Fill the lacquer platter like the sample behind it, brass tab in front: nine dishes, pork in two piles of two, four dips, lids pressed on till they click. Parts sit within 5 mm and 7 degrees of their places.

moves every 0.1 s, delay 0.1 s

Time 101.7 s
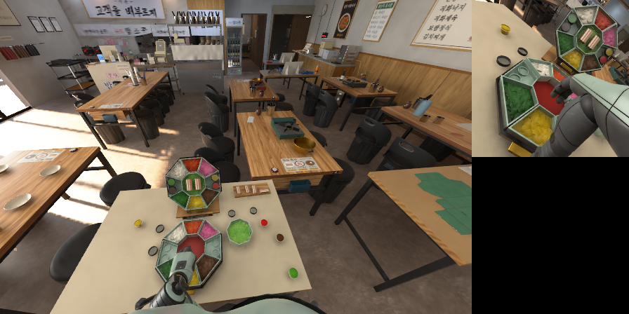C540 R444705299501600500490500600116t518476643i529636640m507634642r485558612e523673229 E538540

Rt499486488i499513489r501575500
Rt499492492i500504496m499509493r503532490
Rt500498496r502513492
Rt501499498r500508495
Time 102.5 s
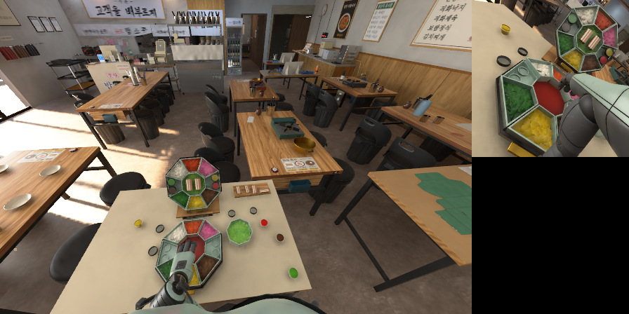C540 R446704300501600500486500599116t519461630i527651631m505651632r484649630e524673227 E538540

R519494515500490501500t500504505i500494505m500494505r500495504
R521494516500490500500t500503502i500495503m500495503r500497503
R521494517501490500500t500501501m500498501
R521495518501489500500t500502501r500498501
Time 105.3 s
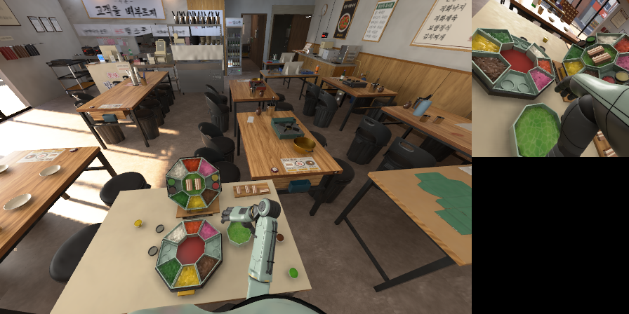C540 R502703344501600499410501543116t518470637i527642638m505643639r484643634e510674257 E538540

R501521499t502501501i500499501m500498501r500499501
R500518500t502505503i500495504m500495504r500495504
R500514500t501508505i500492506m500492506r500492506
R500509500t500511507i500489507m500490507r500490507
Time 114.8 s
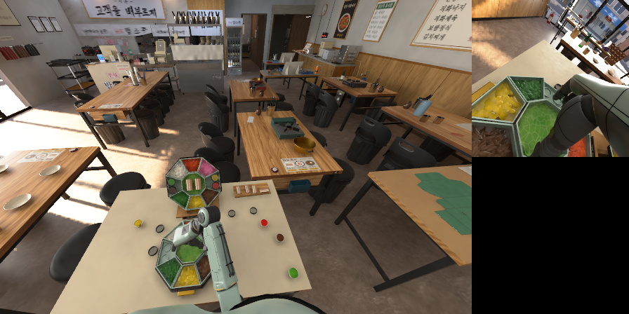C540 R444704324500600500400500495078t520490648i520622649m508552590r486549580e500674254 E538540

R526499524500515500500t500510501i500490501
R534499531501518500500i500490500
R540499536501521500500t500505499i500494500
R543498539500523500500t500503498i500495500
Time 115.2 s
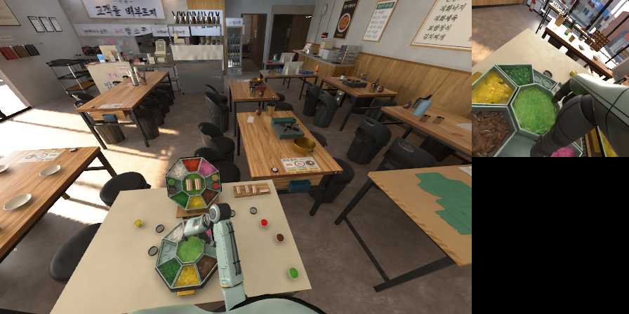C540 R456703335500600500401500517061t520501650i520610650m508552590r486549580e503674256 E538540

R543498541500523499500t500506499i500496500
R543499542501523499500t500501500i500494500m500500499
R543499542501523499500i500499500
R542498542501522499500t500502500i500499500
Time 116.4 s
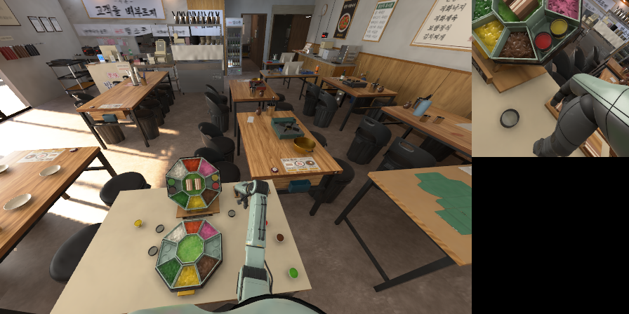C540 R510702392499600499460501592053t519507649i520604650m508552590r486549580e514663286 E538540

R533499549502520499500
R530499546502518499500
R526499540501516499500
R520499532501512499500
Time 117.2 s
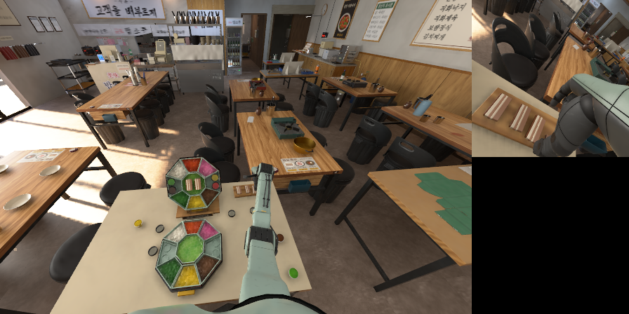C540 R529702421499600499499501600053t519507649i520605650m508552590r486549580e519648306 E538540

R499500500
hold
R500504500
R502512499
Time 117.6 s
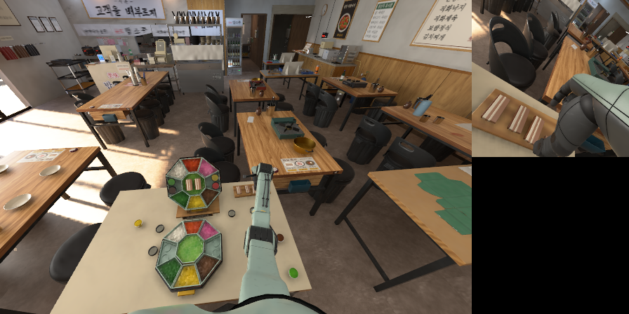C540 R529702421500600500499500600053t519507649i520605650m508552590r486549580e518649306 E538540

R502518498
R501520499
R501520500
R500519500
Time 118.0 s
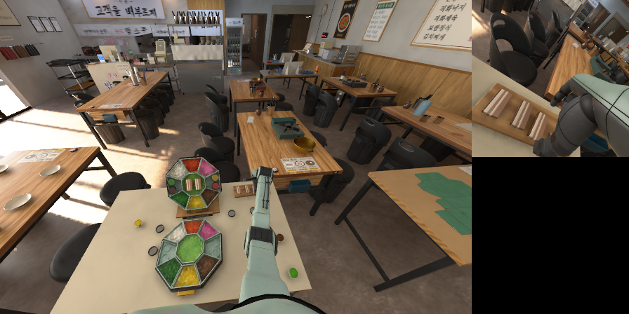C540 R529710421500600500499500600053t519507649i520605650m508552590r486549580e519649306 E538540

R500516500t501503500i500496500
R500513499t501506500i500493500
R500510499t500509500i499490500
R500507500t500511500i500489500
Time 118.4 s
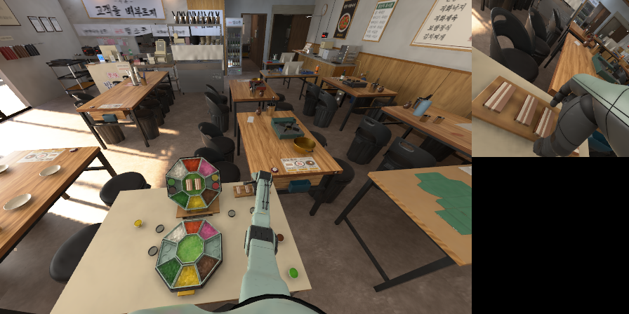C540 R530716420500600500499500600046t520511649i520600650m508552590r486549580e519648306 E538540

R500503500t500511500i500495500
R500501500t500498500i500499500
Rt500501500i500496500m500500499r500500499
Rt500501499i500494499m500500496r500500496
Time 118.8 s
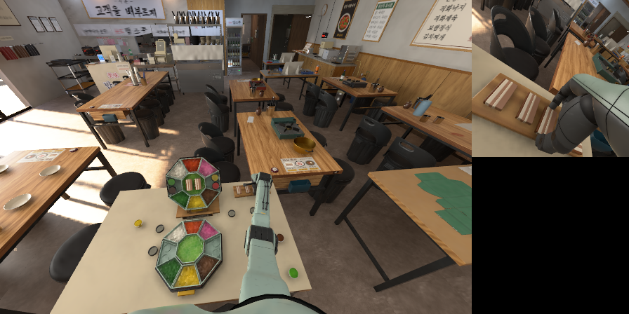C540 R530718421500600500499500600039t519516649i519594650m508552590r486549580e519648307 E538540

Rt501505499i501494499
Ri501494499m500500496r500500496
Rt501506500i501495500m500500496r500500497
Rt500505500r500500497
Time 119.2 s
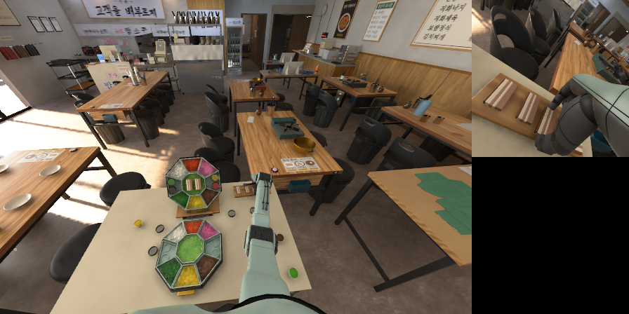C540 R530718421500600500499500600037t520517648i520592649m508552584r486549575e519648307 E538540

Rm500500496r500501497
hold
R500500500
R500496500t500505500i500494500r500501499
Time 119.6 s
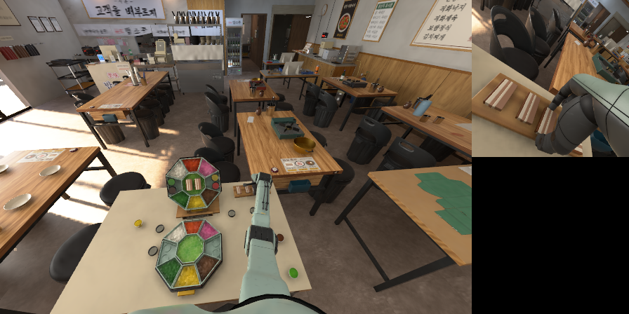C540 R530718420500600500499500600036t520517649i520591650m508552581r486550572e519648307 E538540

R500491500
R500484500
R500478500
R500473500
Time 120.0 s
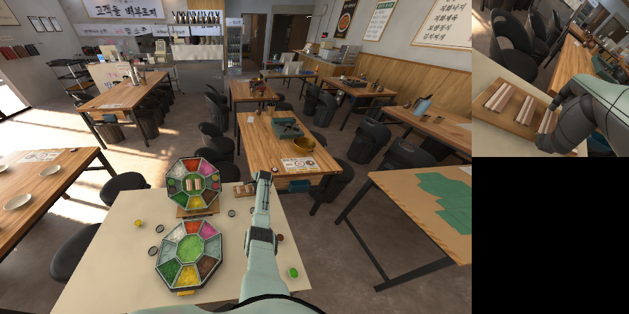C540 R530711420500600500499500600035t520518649i519590650m508552581r486550572e519649306 E538540

R499472499
R493481491
R485493482
R477500472t500507499i501494499m500501499
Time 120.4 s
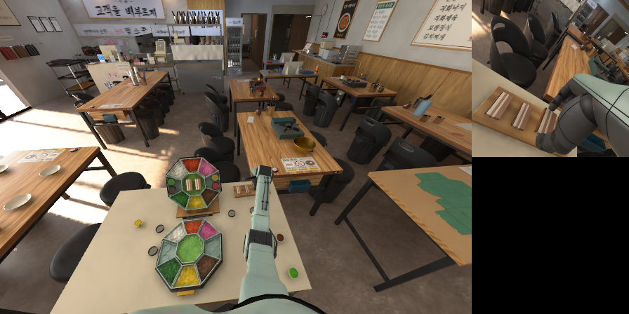C540 R526703416500600501499499600034t520518649i519590650m508552581r486550572e516653301 E538540

R471499464499499500500
R466500458
R464500455499499500500
R463500454499499500500
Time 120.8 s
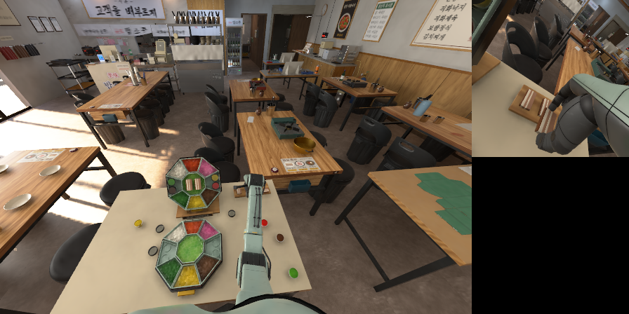C540 R513703399501600501498499600033t520519649i520589650m508553580r486550572e510664285 E538540

R462500454499498500500
R461501454499498500500
R461501455
R461500456499498501500
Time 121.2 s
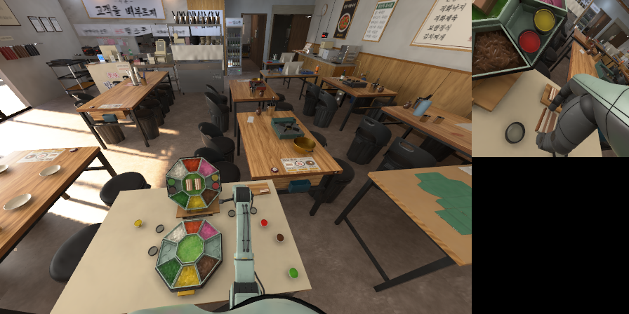C540 R496702379501600501497499600033t520520648i520589650m508553580r486550572e504671267 E538540

R460500456
R459501457499498500500
R459501458499498500500
R458501458499498501500
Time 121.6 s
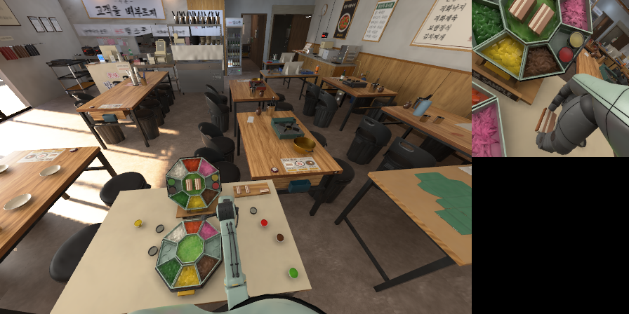C540 R478702360501600501494499600033t520520648i520589650m508553580r486550572e503674251 E538540

R457501460499498501500
R455501461499498500500
R455500461499498500500
R454501462
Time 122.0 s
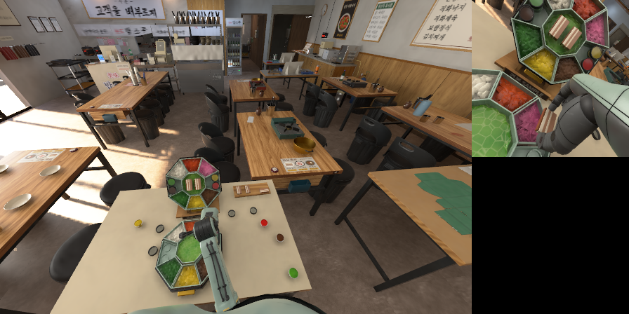C540 R457702341501600501491499600033t519520648i520589650m508553580r486550572e504675242 E538540

R455501463499498501500
R460501467
R467501473
R476500482
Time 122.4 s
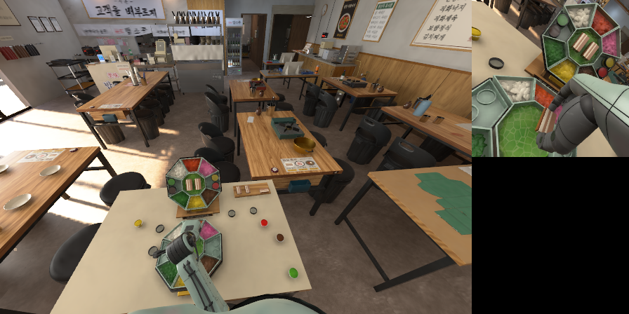C540 R441702328501600501490499599033t519520648i520589650m508553580r486550572e504675240 E538540

R485500489
R491500494
R496501497
R499500499
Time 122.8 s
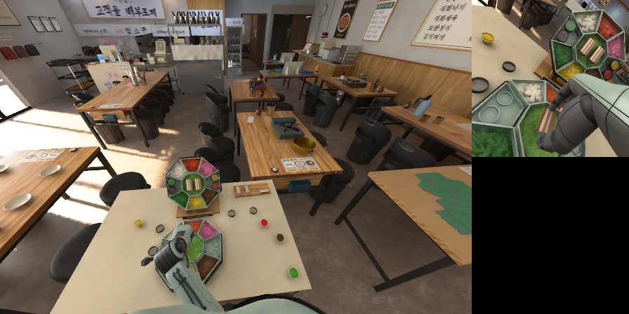C540 R437702325501600501490499599033t519520648i520589650m508553580r486550572e504675240 E538540

hold
hold
R500500500
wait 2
R497504499499500500500
R495508499499501500500
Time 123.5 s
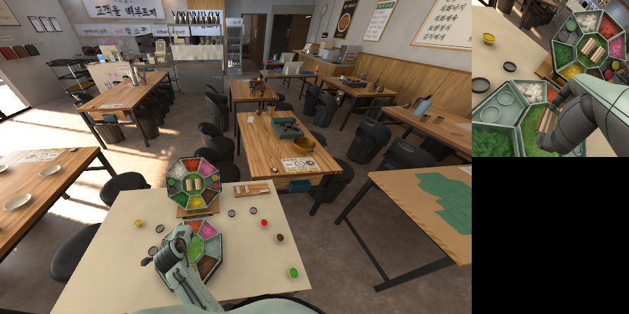C540 R437702325500600500490500599033t519520648i520589650m508553580r486550572e503675241 E538540

R496512499
R499516499
R501515500
R501512500
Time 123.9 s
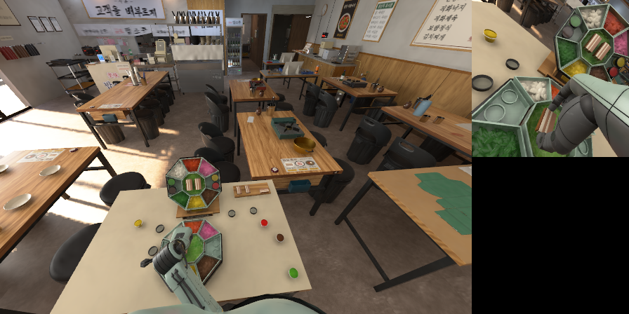C540 R436708325501600499491501600033t519520648i520589650m508553580r486550572e504675240 E538540

R500507500
R500505500t500504500i500496500
Rt500501500i500499500
Rt500499500i500501500
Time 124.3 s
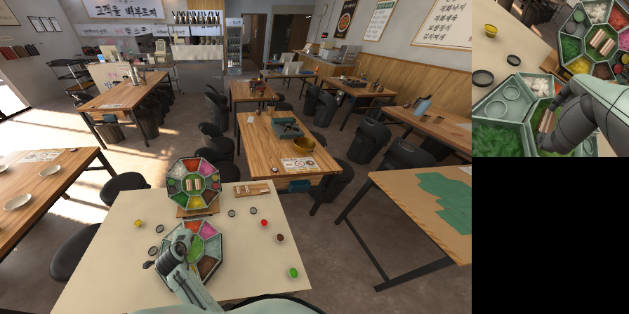C540 R436711325500600500491500600033t519519649i519588650m508553580r486550572e505675239 E538540

hold
Ri500502500
Rt500499500
Rt500498500i500505500
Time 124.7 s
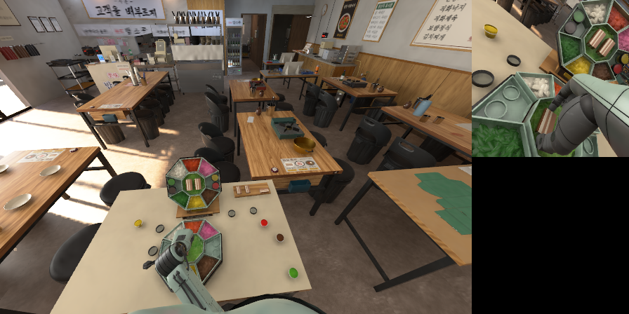C540 R436711325500600500491500600035t519517649i519589650m508553580r486550572e505675239 E538540

Rt500494500i500511500m500499503r500499502
Rt500492500i500514500m500499506r500498505
Rt500495500i500513500m500500507r500499506
R500501500t500499500i500509500m500500506r500499505
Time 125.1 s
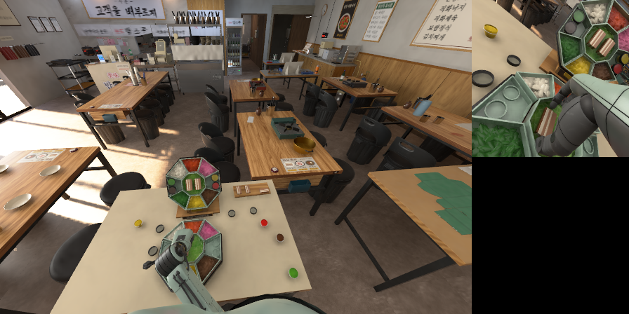C540 R436711325500600500491500600048t519512649i519603650m508553586r486549577e505675239 E538540

Rm500500504r500500503
Rt501500500
Ri500501500r500500501
Ri500497500m500500501
Rt500503500i500496500m501500500
Rt501505500i501494500m500500497r500500497
R500500500i501494500m500500496
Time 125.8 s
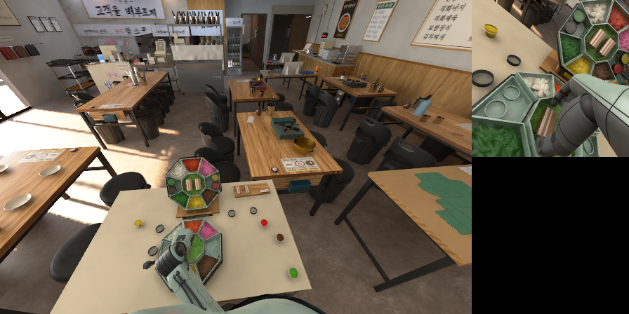C540 R436711325500600500491500600043t519515649i520601650m508552588r486549578e505675239 E538540

R500497500m500500496r500500496
R500491500t500501500i500496500m500500496r500500497
R500484500t499495500i499502500m500500504r500500504
R501481501t499496500i499501500
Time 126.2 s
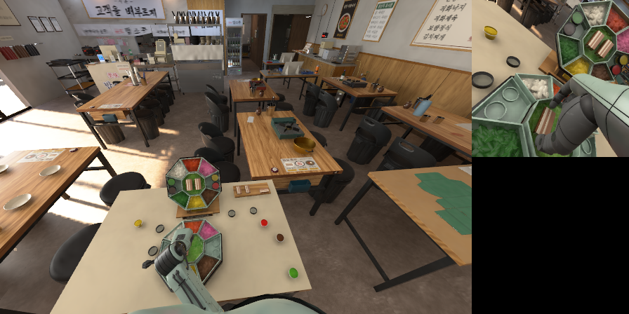C540 R436708325500600500491500600040t520516649i520598650m508552584r486548575e504675240 E538540

R508484507t500494500i500505500
R518490513t500494500i500506500
R528493521
R535493527500499500500
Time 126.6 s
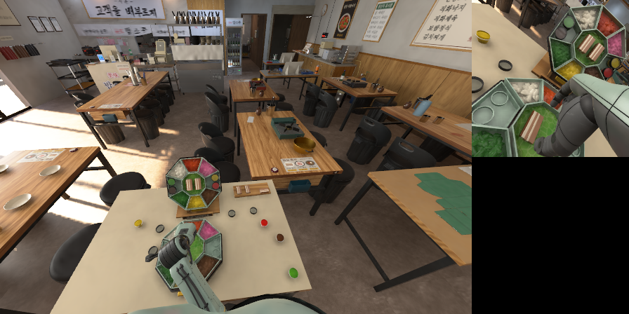C540 R443702330500600499491501600051t519509649i519604650m508552589r486549580e504675241 E538540

R540493531
R543494534
R544495536500499500500
R543496537
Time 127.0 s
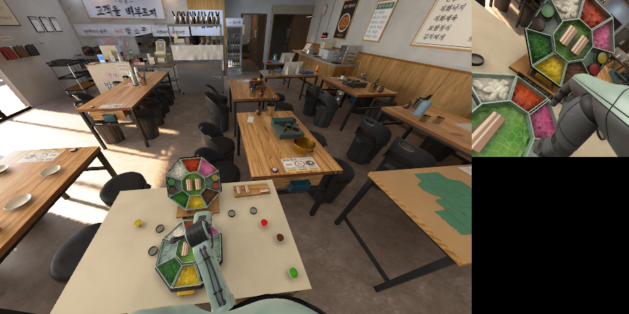C540 R461700345499600499489501599052t519508649i519605650m508552589r486549580e503675244 E538540

R542497538501499499500
R541498539
R540499540501499499500
R538499542
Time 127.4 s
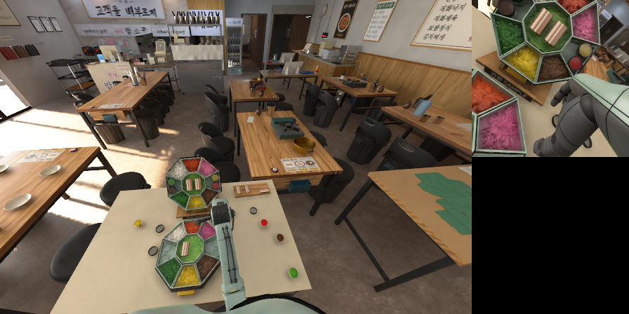C540 R482699365500600499486501599052t519508649i519605650m508552589r486549580e503674255 E538540

R537500543
R535501544501499500500
R533501545
R532501546
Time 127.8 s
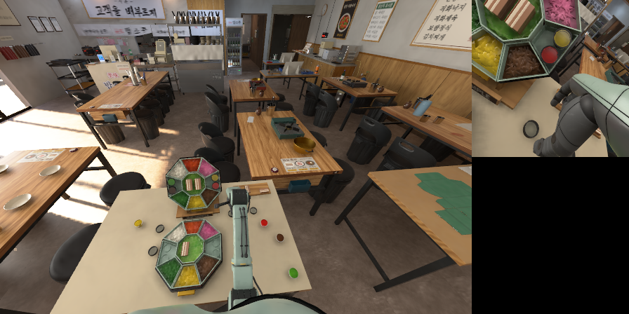C540 R496699382499600499485501599052t519508649i519605650m508552589r486549580e505670272 E538540

R530502548
R528503549501500499500
R525503549
R522504548
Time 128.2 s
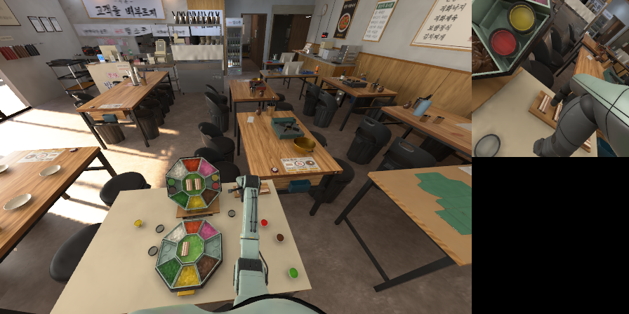C540 R508700403500600499485501599052t519508649i519605650m508552589r486549580e510661291 E538540

R518504544
R514503538
R509502527
R505501517
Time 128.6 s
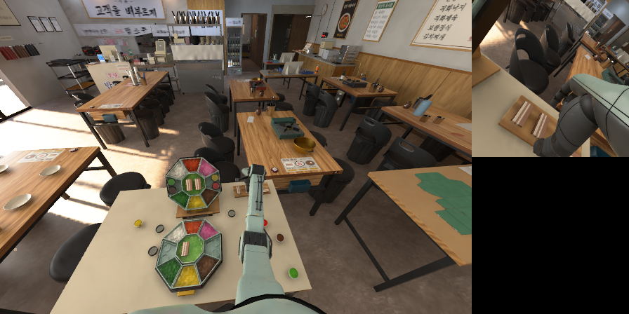C540 R516702420500600499485501599052t519508649i519605650m508552589r486549580e514650305 E538540

R501501508
R499500503
hold
hold
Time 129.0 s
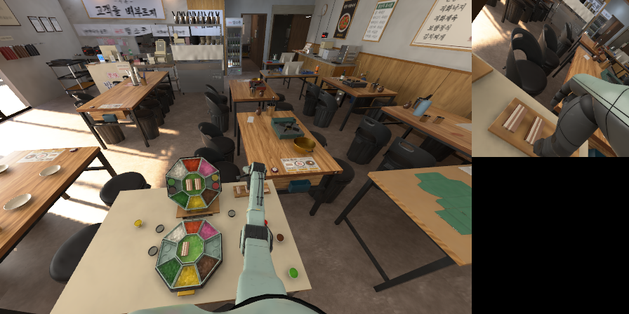C540 R516702422500600500485500599052t519508649i519605650m508552589r486549580e514648307 E538540

hold
hold
R501505499
R503511498
R504518498
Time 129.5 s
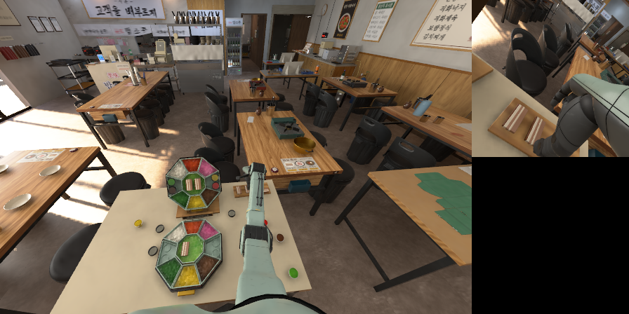C540 R517705421500600500485500599052t519508649i519605650m508552589r486549580e515648307 E538540

R503521498
R502521499
R501520500t500503500i500497500
R500516500t500507500i500493500
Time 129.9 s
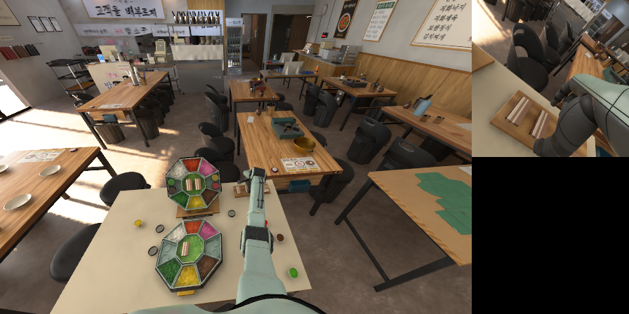C540 R518714421500600499485501599052t519508649i519605650m508552589r486549580e515648307 E538540

R500512499t500510500i500490500
R500508499t500511500i500489500
R500506500t501500500i500499500
Rt501503500i501496500m500500498r500500498
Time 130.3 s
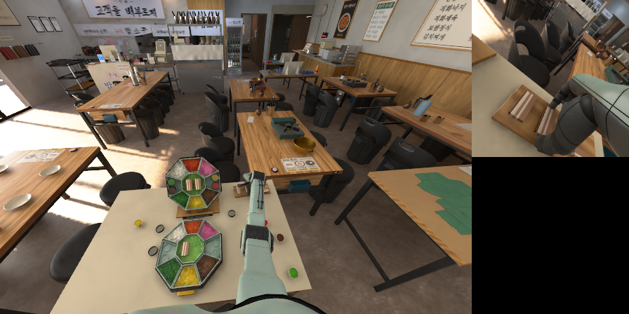C540 R518718421500600500485500599038t519517649i519595650m508552589r486549580e515648307 E538540

Rt501504500m500500496r500500496
Rt500505500i501495500
Rt500505500i500495500m500500496r500500496
Ri500494500m500500496r500500497
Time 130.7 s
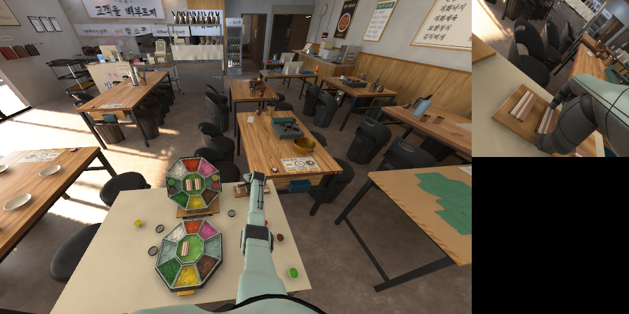C540 R518718421500600500485500599037t520518649i520595650m508552585r486549576e515648307 E538540

Rm500500496r500500497
Rt500505500m500500497r500501497
Rm500500498
hold
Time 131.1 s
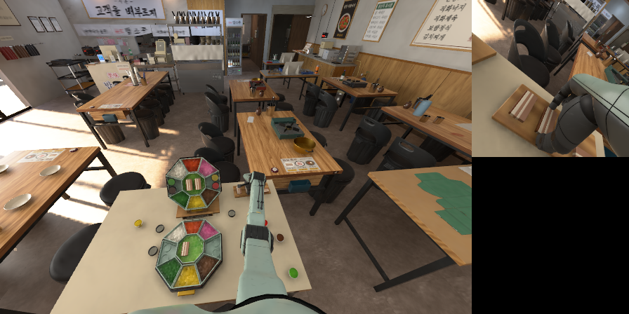C540 R517718421500600500485500599036t519518649i519594650m508553581r486549572e515648307 E538540

hold
R500497500t501505499i501494499
R500491500
R500484500
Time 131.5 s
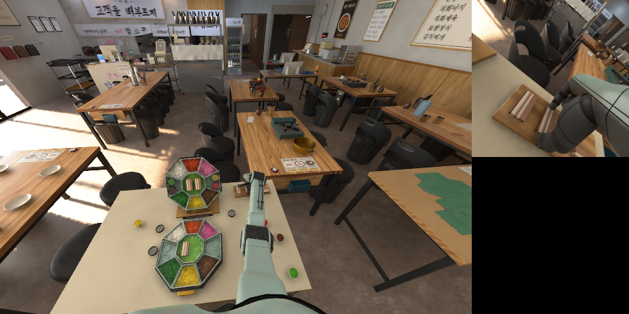C540 R517716421500600500485500599035t520519649i520592650m508553581r486550572e515648307 E538540

R500478500
R500473500
R499471499
R494480492500501500500
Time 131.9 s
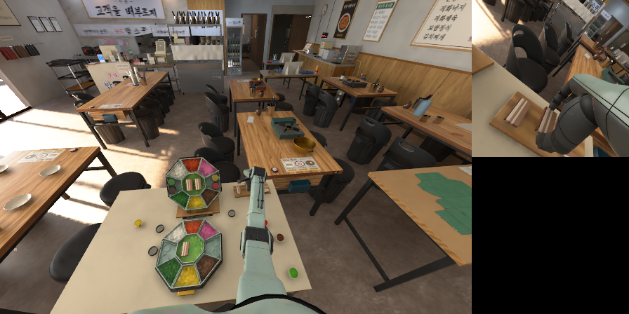C540 R517705421500600500485500599034t520520648i520592649m508553581r486550572e515649306 E538540

R488491482
R481496470499501500500
R477495461499502500500
R474495454
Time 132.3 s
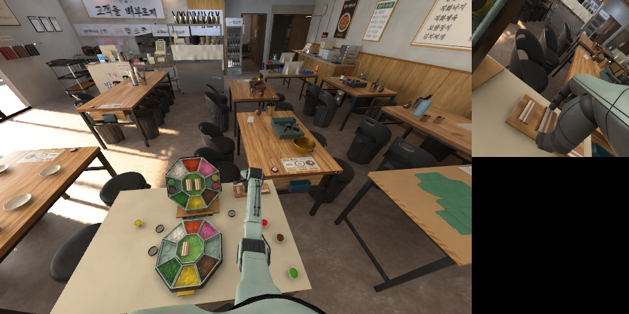C540 R510702408500600500488500599034t520520648i520591649m508553581r486550572e511659294 E538540

R473496450499501501500
R472497449499501501500
R472498449
R470498449
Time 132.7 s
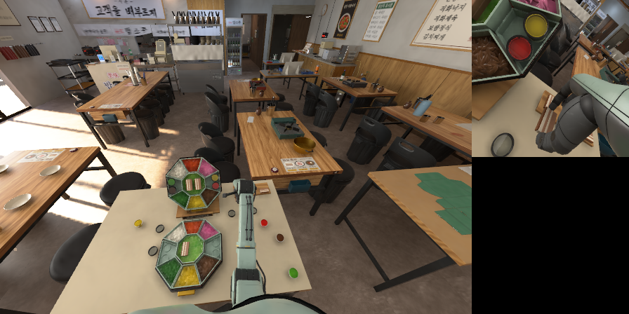C540 R498700387500600501489499599034t520520648i520591649m508553581r486550572e506669275 E538540

R469499450
R467500452499500500500
R466501453
R464502454
